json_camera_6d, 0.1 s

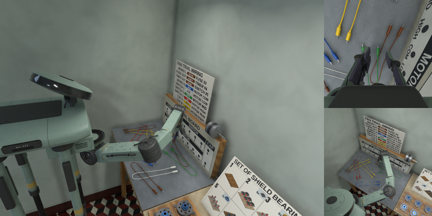R 73 219 1281, -14 83 54, 79 -23 56, 40. Base. Camera 867, 7 -89 -46
{"arm": {"position": [0.073, 0.219, 1.281], "rotation": [-0.590, -0.507, 0.628, 0.795, -0.230, 0.561], "gripper": 0.040}, "base": [0.000, 0.000, 0.000]}

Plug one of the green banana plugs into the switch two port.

{"arm": {"position": [0.074, 0.222, 1.280], "rotation": [-0.592, -0.500, 0.632, 0.795, -0.233, 0.560], "gripper": 0.040}, "base": [0.000, 0.000, 0.000]}
